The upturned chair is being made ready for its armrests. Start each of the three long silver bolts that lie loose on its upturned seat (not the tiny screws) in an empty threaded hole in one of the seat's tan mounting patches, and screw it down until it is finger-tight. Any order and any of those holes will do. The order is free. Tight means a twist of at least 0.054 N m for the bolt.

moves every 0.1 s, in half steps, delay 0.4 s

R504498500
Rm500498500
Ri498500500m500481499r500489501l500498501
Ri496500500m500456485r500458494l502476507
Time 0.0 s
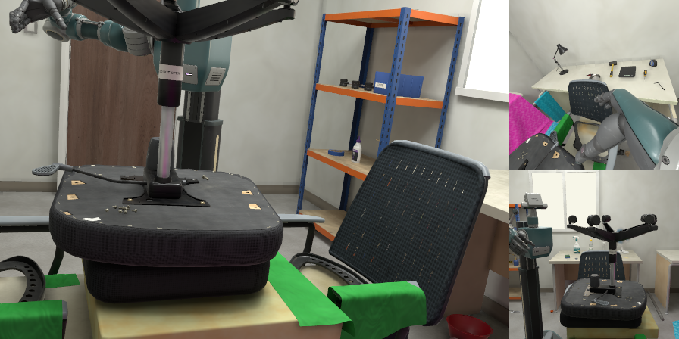C512 R355494611538561431411504455096t515488623i521606624m504606625r487607622l472604602e328490728

Ri495500500m502445462r502437467l506446496
Rm502459456r503449447l507439468
Ri498500500m502482469r502476456l505461455
Rr501496479l501489465
Rm500499493l500501483
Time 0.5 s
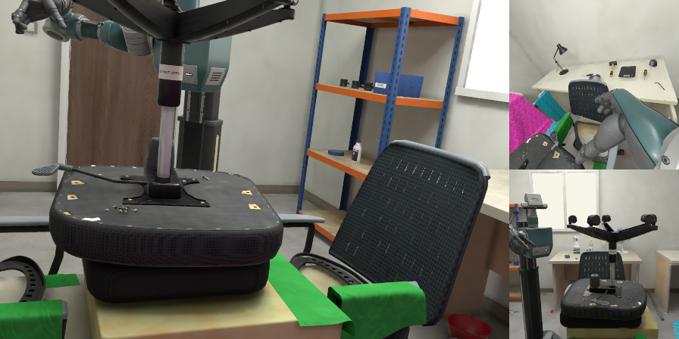C512 R355494611538561431411504455076t515488623i517605624m505553600r488551603l476563606e328490728

Ri500499500r500501495
R508506497499494502500t500506501i500494501r500501496l501500497
R515518491500486506500t500511501i500489501
R523530482500478511500t500512501i500486498
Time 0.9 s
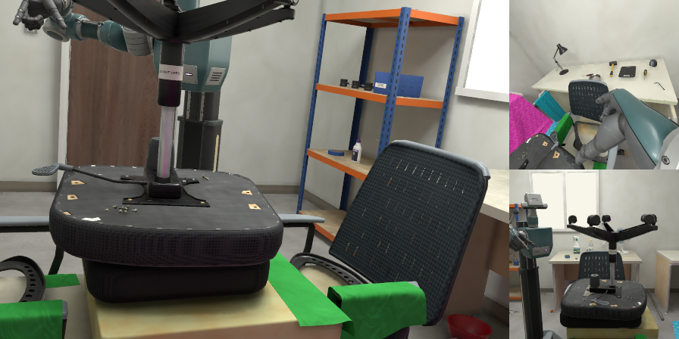C512 R355494611538561431411504455072t515488623i516605624m506544578r490539570l478539563e328490728

R529538473499470513500t500511499i499486492
R532544470499466513500t500511494i500486485
R532546470498464514500t500513485i501488485
R534546471498464514500t500511484i501490491
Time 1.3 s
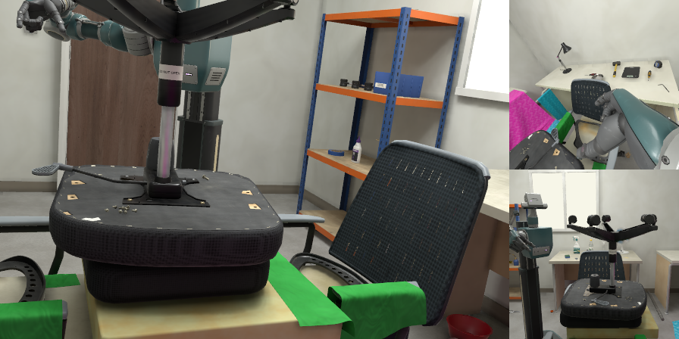C512 R358498609542563435416500445053t515499624i516590624m506543575r490540566l479539560e328491728

R534544471498464514500t500509488i501490497
R534544471498464514500t501511495i501489500
R534544471498464514500t502510498i501495500
R534544471500466515500t501509500i500497500
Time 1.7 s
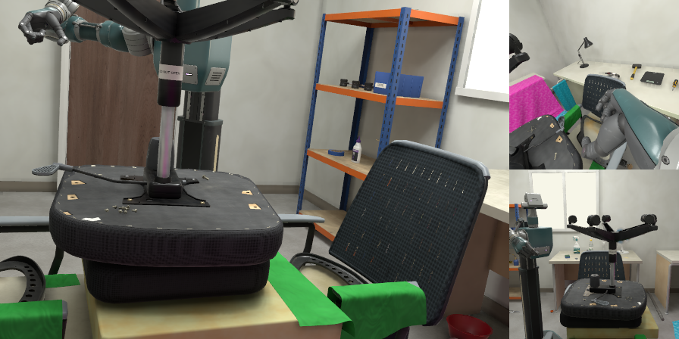C512 R363507603550567445431492428031t516514612i516576608m506543575r490540566l479539560e326494723

R534544471500466515500t500503498i501494497m500500498r500500498l500500499
R534544471498464514500t499496500i500497500m501500500r500500499l500500499
R534546471498464514500t501500500l500501500
R534546471498466514500t501502501i500501501m500500501r500500501l500500501
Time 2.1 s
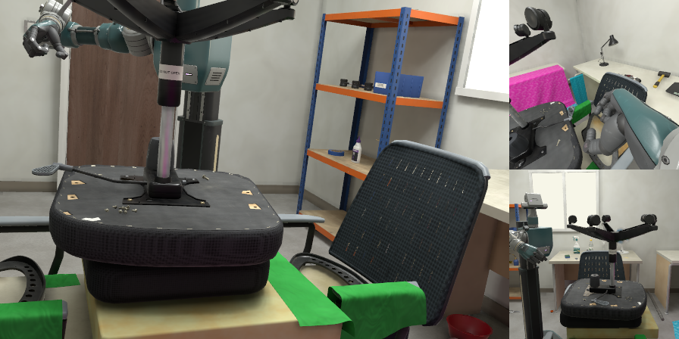C512 R370516597555572458452486413015t517525607i517567608m506543575r490540566l479539560e323502715

R534546471498466514500t501504500
R534544471498464514500t500504498i501496498l500499500
R534544471498464514500t501511496i502489495m500500497r500500497l500500497
R537544470498464514500t500503499i500498499m500501500r500500499l500500499
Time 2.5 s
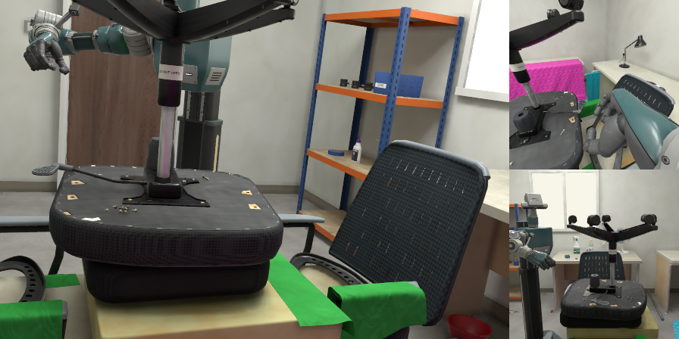C512 R377527591557578473480481404012t517527607i518565608m506543574r490540566l479539560e323511704

R537544470500466515500t500499502i499504502r500500501l500500501
R536544472500466515500m500500502
R534546471497464516500t500497501
R535546474498464514500
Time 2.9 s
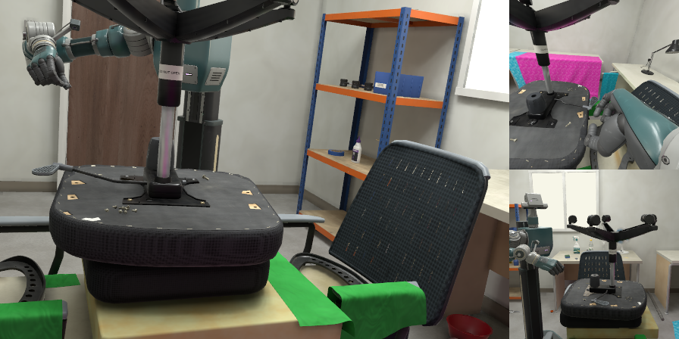C512 R383536586555582485504480402001t518534604i519557605m506543573r490540564l478539558e324519692

R535546474498464514500
R534546475498466514500e523516440
R536548476498466514500
R535548478498464514500
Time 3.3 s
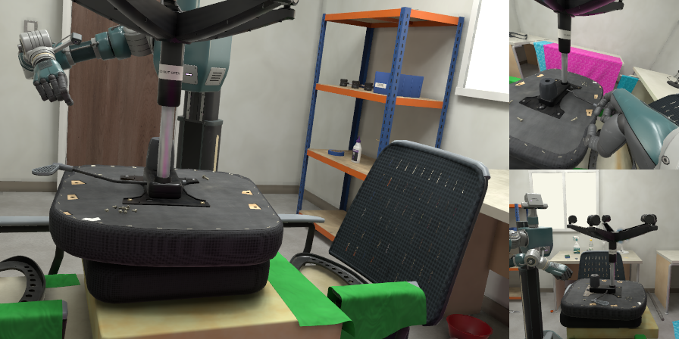C512 R389545580548588498531481407009t518530606i518564608m506543575r490540566l478539560e328525678

R535548478498464514500
R535550478497464516500
R535550478497466516500
R535548478500466515500
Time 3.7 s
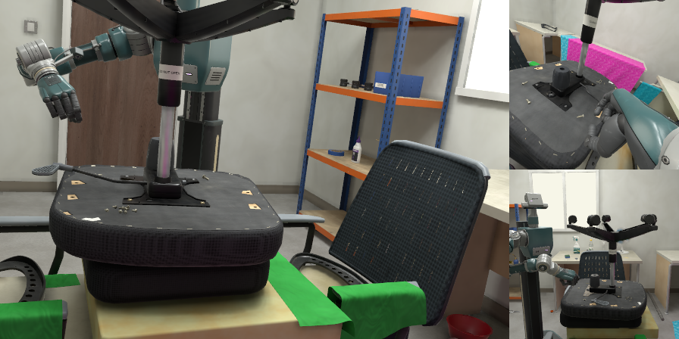C512 R396555575538592508555484418009t518530606i518564608m506543575r490540566l478539560e333529666

R535548478500466515500
R537548479498464514500
R535550480498464514500
R529542482499470513500
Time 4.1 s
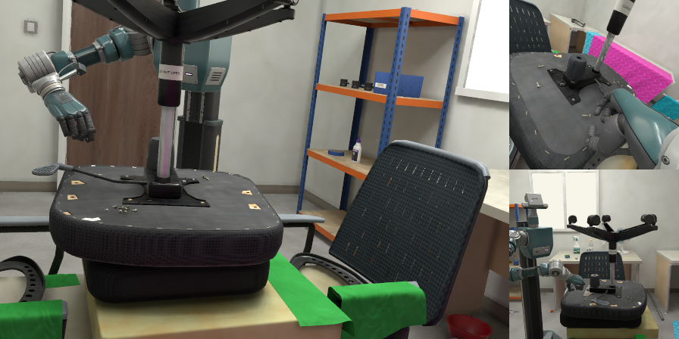C512 R403567570524596516577492437009t518530606i518564608m506543575r490540566l478539560e341532654

R524532489498478510500
R516516494498486506500
R507506499498494504500
hold
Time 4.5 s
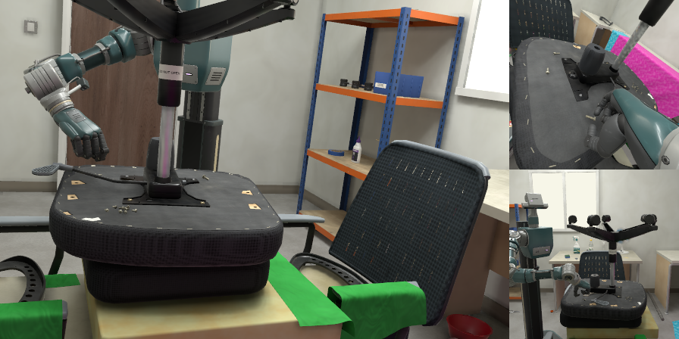C512 R409577566511597519590499456009t518530606i518564608m506543575r490540566l478539560e350533642

hold
hold
hold
hold
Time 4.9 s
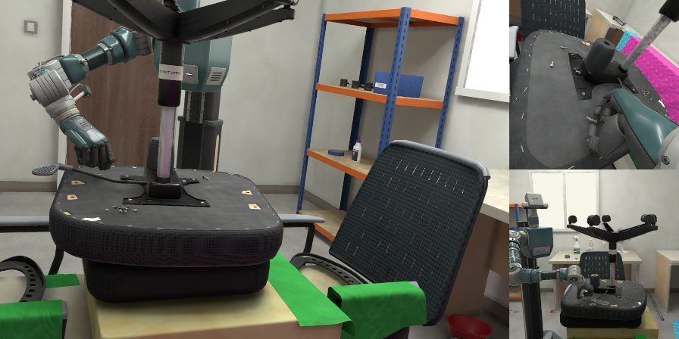C512 R410578565508598519592500460009t518530606i518564608m506543575r490540566l478539560e353533639

hold
R504498500
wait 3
R504500495500504500500
R507502490500510500500
R509504484500512500500
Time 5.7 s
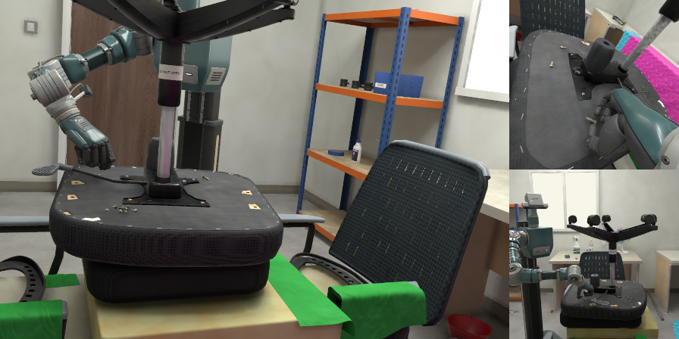C512 R410578565508598519592500460009t518530606i518564608m506543575r490540566l478539560e353533639

R506502485500512500500
R504500491
R503500497
hold
hold
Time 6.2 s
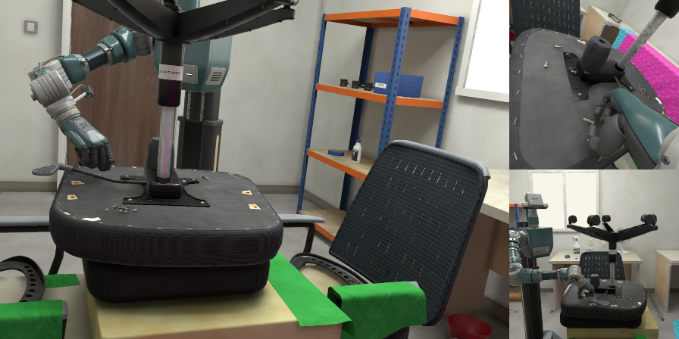C512 R411579562509598519589500453009t518530606i518564608m506543575r490540566l478539560e354533639

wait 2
R502504501
R502508501
R504510502
R504510502
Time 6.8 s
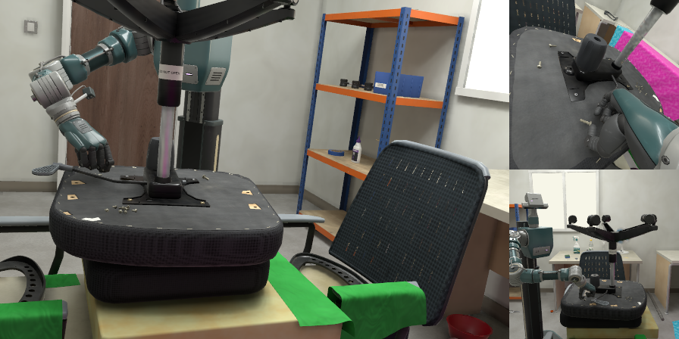C512 R411579562510598519588500453009t518530606i518564608m506543575r490540566l478539560e354533638

R502510501
R501510503
R501508503
R503508503
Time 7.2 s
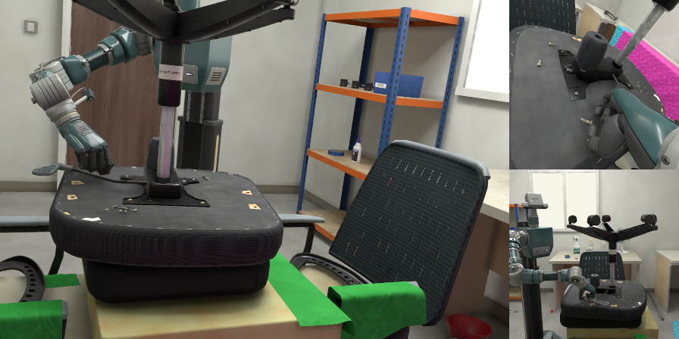C512 R411581562510598519588500453009t518530606i518564608m506543575r490540566l478539560e355534638

R502508501e499498497
R502508501
R502500501
hold
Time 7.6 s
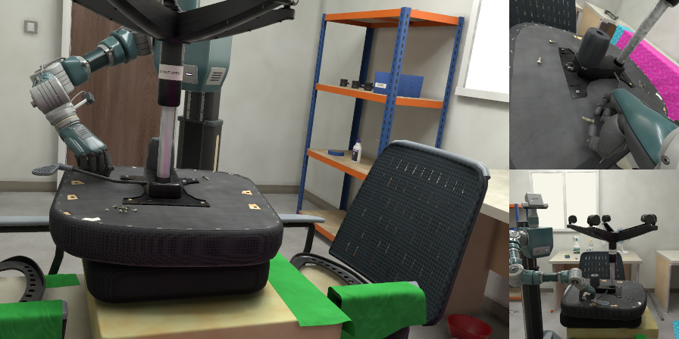C512 R411583562510598519588500453009t518530606i518564608m506543575r490540566l478539560e355535639

hold
hold
hold
hold
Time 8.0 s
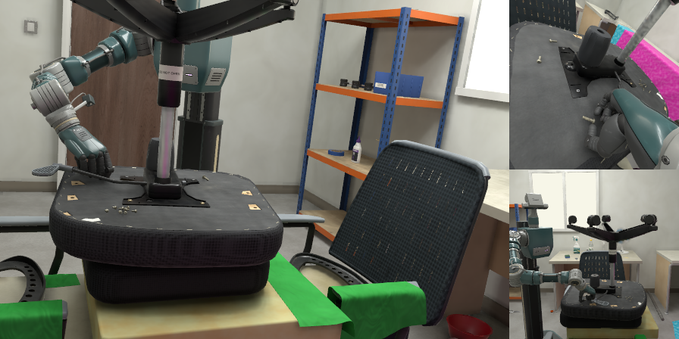C512 R411583562510598519588500453009t518530606i518564608m506543575r490540566l478539560e355534639

hold
hold
hold
hold
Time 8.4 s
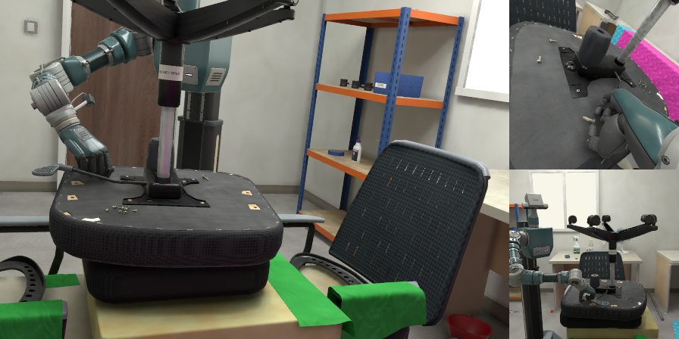C512 R411583562510598519588500453009t518530606i518564608m506543575r490540566l478539560e355534639

Rt500501500i500499500
R502498501t500505500i501495500
hold
Ri501495500
Rt500502500i500495500
Ri500495500
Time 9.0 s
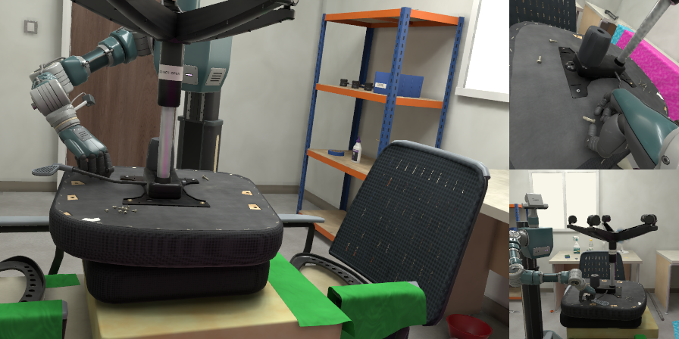C512 R411583562510598519588500453009t518530606i518564608m506543574r490540566l478539560e355534639

Rt500502500i500495500
R502500501t500499499i500499499r500500499l501500499
R502502501t500501498i500498498m500500497r500500497l501501498
Rl501500497
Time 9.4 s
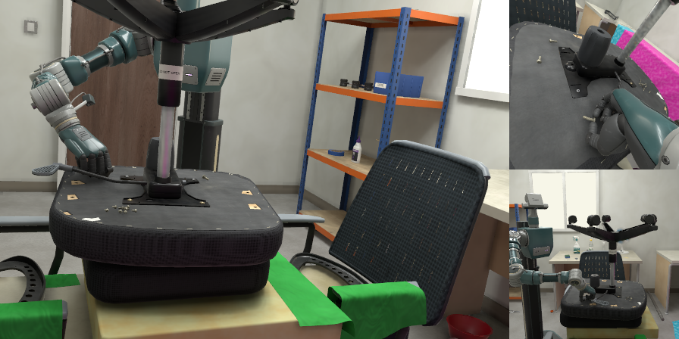C512 R411583562510598519588500453001t518535606i519557608m506543574r490540566l478539560e354534639

R502502501t500503499i500497499m500500497r500500497
R502502501m500500497r500500497l500500498
Rm500500497r500500497l500500498
R504504502m500500497l500500498
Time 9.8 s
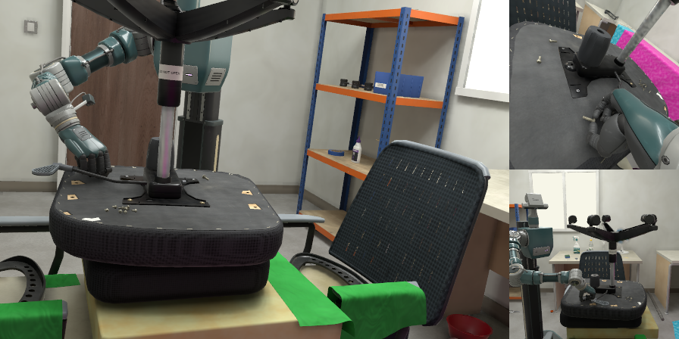C512 R411583562510598519588500453000t518535605i519556607m506543572r490540564l479539558e355534639

Rm500500497r500501498l500501498
hold
R501502503
Ri501497499m500501499r500501499l500501499
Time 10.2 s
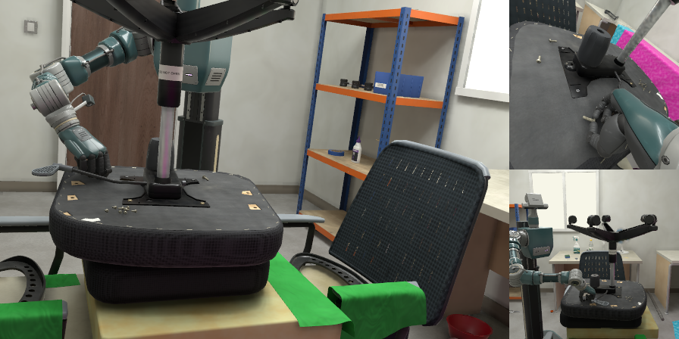C512 R411584562510598519588500453000t517535606i519555608m507543569r490540561l479539556e355535638

hold
hold
R502494501
R502488501
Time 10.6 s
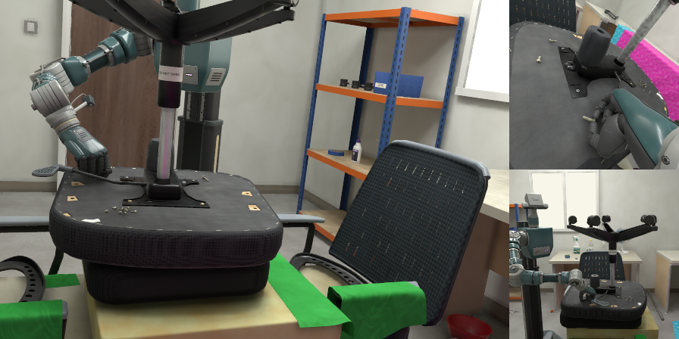C512 R411584562510598519588500453000t517535606i519555608m507543567r490541560l479540554e355535639

R502480501t501503499
R504476502
R504472502
R502470501
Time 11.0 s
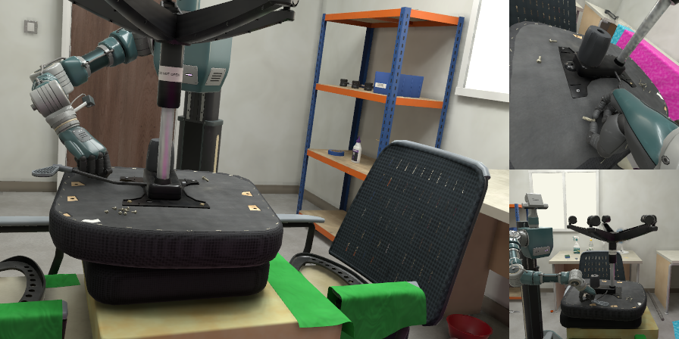C512 R411584562510598519588500453000t517535606i519555608m507544566r490541559l478541553e355534639

R502470501
R502474501
R504484502
hold
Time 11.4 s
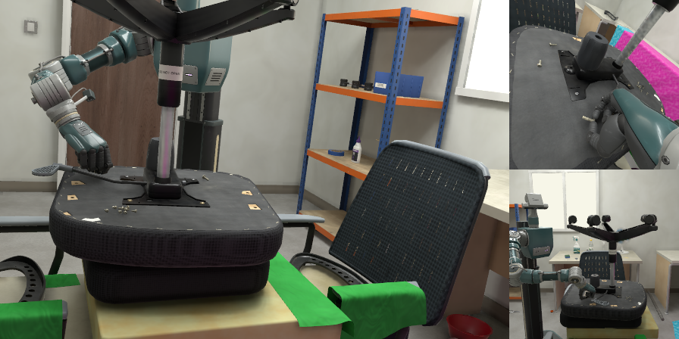C512 R411579562510598518588500453000t518535606i519555608m507544566r490541559l478541553e353533638

hold
hold
R498482490493502506500
R494468478486506512500
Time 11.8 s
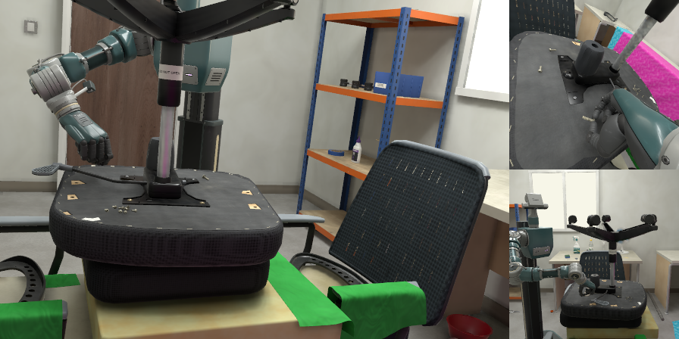C512 R411575562510598519588500453000t518535606i519555608m507544566r490541559l478541553e353531638

R491464466478508517500
R489474460474508520500
R486476457472508521500
R486480457471510522500
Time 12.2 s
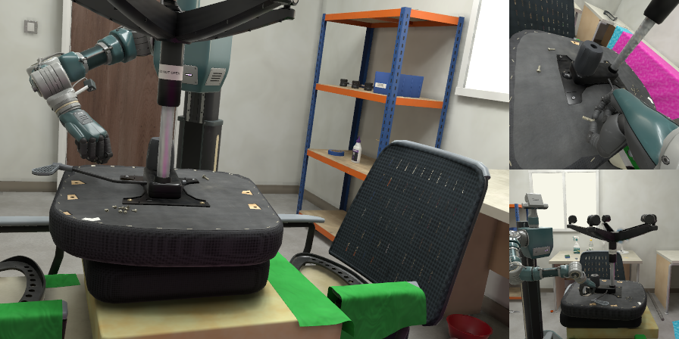C512 R410571560506599514587501451000t518535606i519555608m507544566r490541559l478541553e352529637

R486480455471510522500e497478492
R488480456471510522500e500478489
R495486455471508522500e505484487
R504496454471508522500
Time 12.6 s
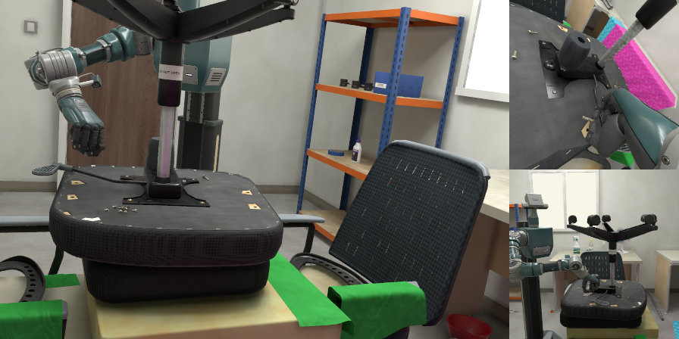C512 R406567550492600495583504445000t518535606i519555608m507544566r490541559l478541553e351525636

R513506453471508522500
R518510451471510522500
R521514450471510522500
R521516450471508522500
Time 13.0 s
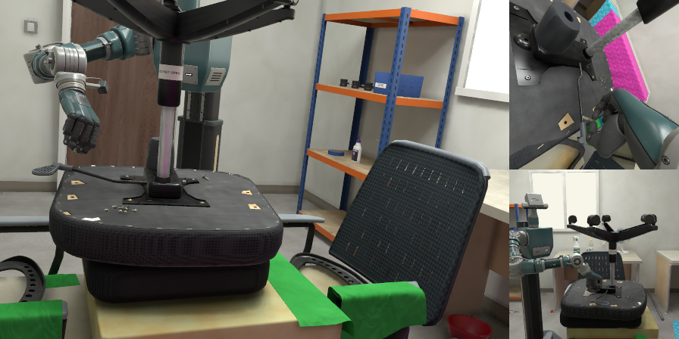C512 R404564540476594477579505438000t518535606i519555608m507544566r490541559l478541553e352522634

R518516451471508522500
R518518451471510522500
R519520449471510522500
R518524451471508522500
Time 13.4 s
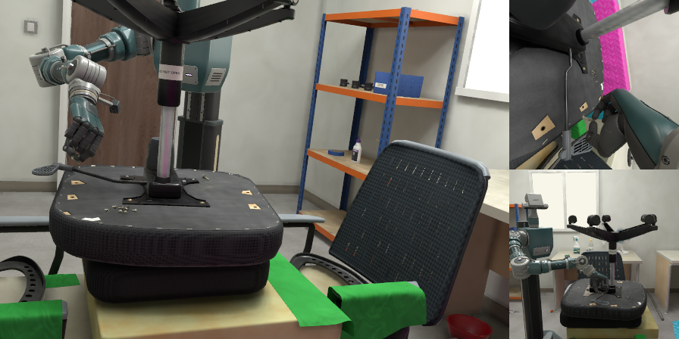C512 R407567527458581460573504432000t518535606i519555608m507544566r490541559l478541553e359524629

R511532463478506517500
R505536478487504510500
R499526491i500496498
hold
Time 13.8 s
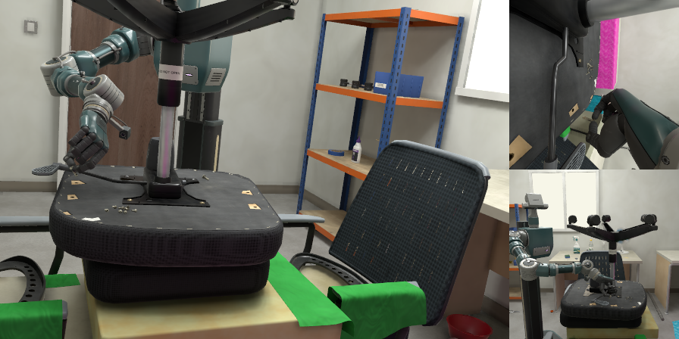C512 R409570518445567450568502427000t518535606i519555608m507544566r490541559l478541553e369530625

hold
R501500503
hold
hold
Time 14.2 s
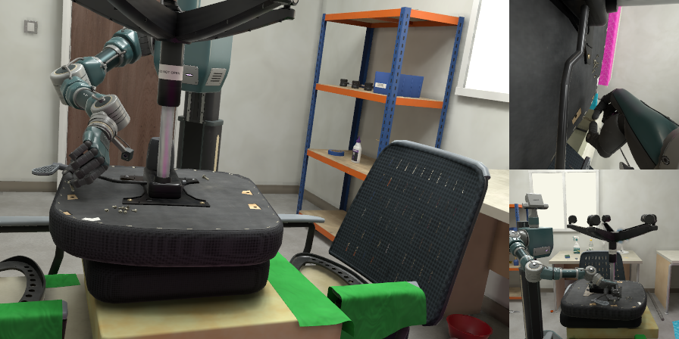C512 R409575514441561448567500425000t518535606i519554608m507544566r490541559l478541553e374533625

hold
R498506504
R498514504
R498516504
R501510503
R502506501
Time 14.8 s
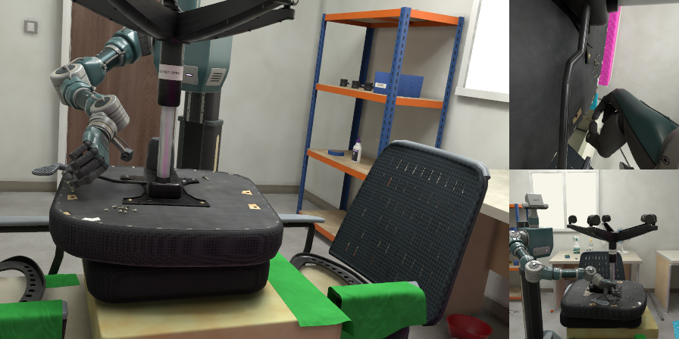C512 R409575515441561448567500425000t518535606i519554608m507544566r490541559l478541553e374534625

R502506501
R504504502
hold
hold
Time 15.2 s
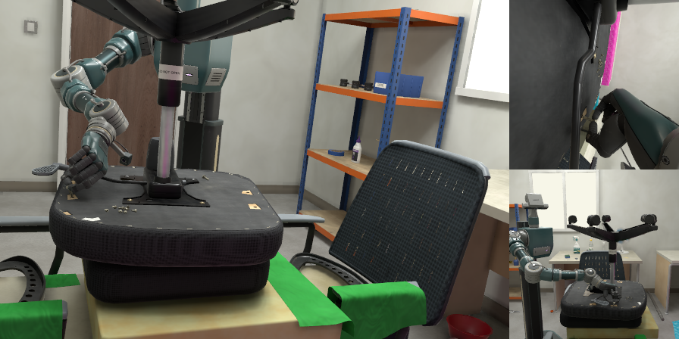C512 R409578515441561448567500425000t518535606i519554608m507544566r490541559l478541553e374535626

hold
R503500503e499494497
R506500507
R506498507
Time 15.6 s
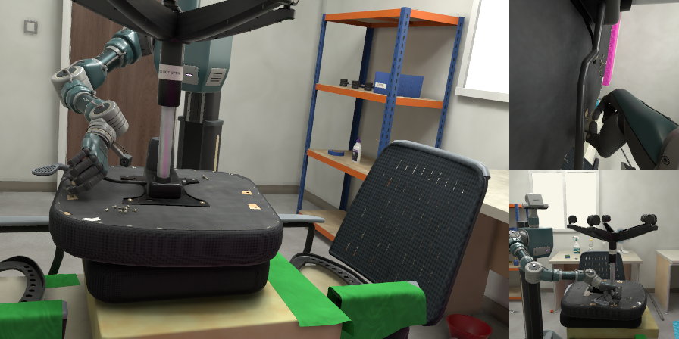C512 R409579515441561448567500425000t518535606i519554608m507544566r490541559l478541553e375535626

R508498508
R506500507
R506500507
R505502504
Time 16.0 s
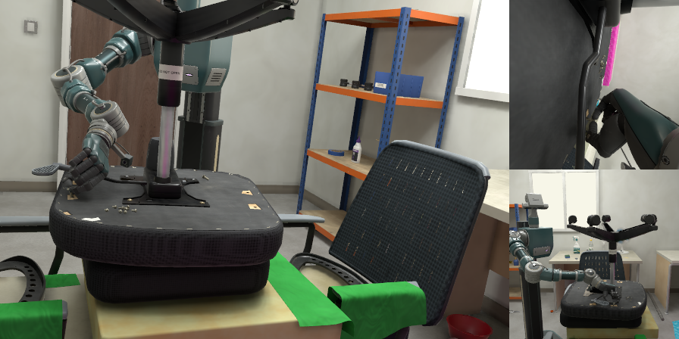C512 R409579516441561448567500425000t518535606i519554608m507544566r490541559l478541553e374535626

R503502503
hold
hold
hold
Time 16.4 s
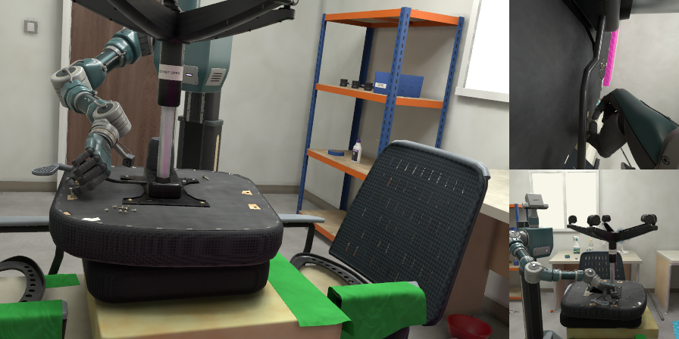C512 R410579516441561448567500425000t518535606i519554608m507544566r490541559l478541553e374535626

hold
hold
R499498502
hold
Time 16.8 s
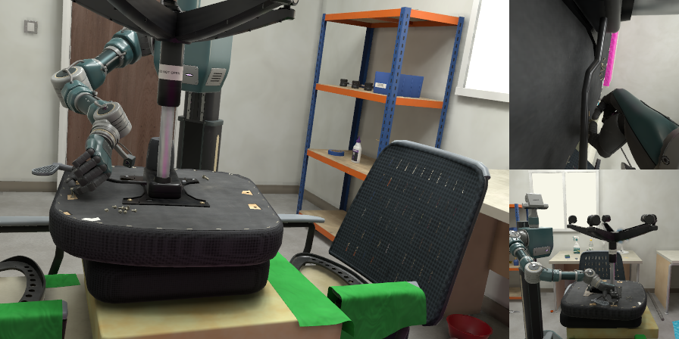C512 R410579517441561448567500425000t518535606i519554608m507544566r490541559l478541553e374535626

hold
R499500502
R499502502
hold
hold
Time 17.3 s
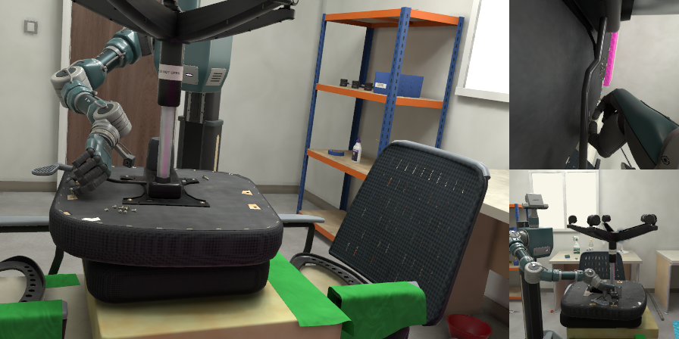C512 R410579517441561448567500425000t518535606i519554608m507544566r490541559l478541553e374535626

hold
R501502503
hold
Rt500502500
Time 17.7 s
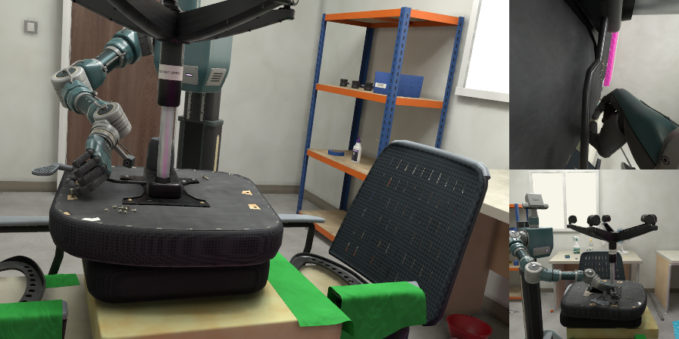C512 R410579517441561448567500425000t518535606i519554608m507544566r490541559l478541553e374535626

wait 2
Rt500501500i501498499
Rt500500499i500499500
Rt500499500i500501500
Rt500498500i499502500
R500500500t500497501i500503500
Rt500496500i500503500
Rt500494501i499509499m500500502r500500502l500500502
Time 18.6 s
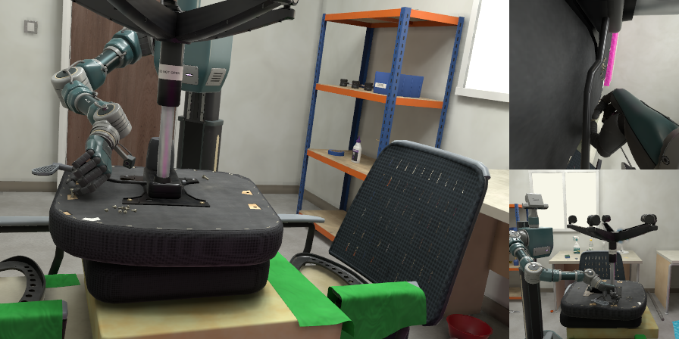C512 R410580517441561448567500425000t518535606i519555608m507544566r490541559l478541553e374536626

Rt500497500m500499505r500499505l500500503
Rt499499500i499505500m500500506l501498505
Rm500500505r500499504l501498503
Ri500499500m500500503l500499503
